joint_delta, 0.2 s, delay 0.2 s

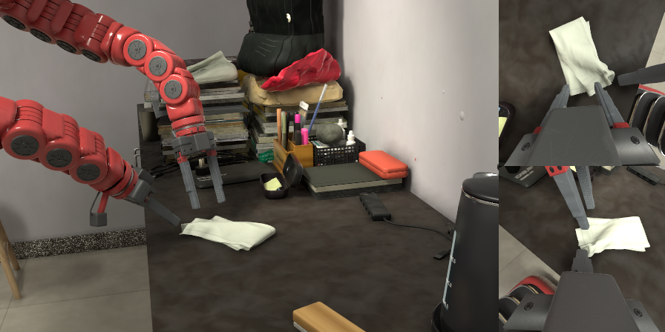R joints -16 -7 15 22 60 -9 -40, 454 -120 37, 59 39 -71, 55 -84 0, 0. L joints -69 5 26 10 68 -19 -43, 533 -74 53, 14 -35 -93, -92 -39 1, 49. Torso joints 867. Camera 415 -1273 474, 16 95 -28, 98 -18 -5

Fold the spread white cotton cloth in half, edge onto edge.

R500499500500500500500501 L490496502504496502532500
